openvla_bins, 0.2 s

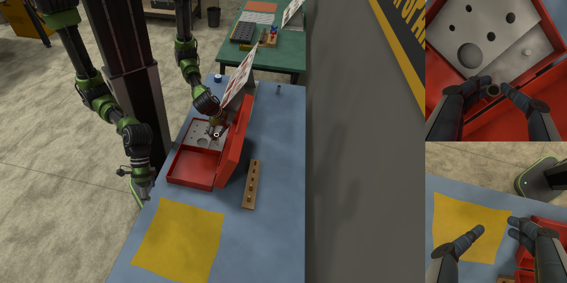R -236 182 913, 0 67 74, -7 -74 67, 39, tips 0 -29 145, 12 27 146, -12 27 146. L 23 -29 1193, -3 69 73, 87 -35 36, 13, tips 0 14 145, 12 -16 146, -12 -16 146. Base. Camera 947, 0 -68 -74

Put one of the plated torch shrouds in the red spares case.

128 128 128 128 128 128 80 128 128 128 128 128 128 128 128 128 128 130 131 128 128 128 0 128 128 128 128 128 128 128 128 128 128 128 128
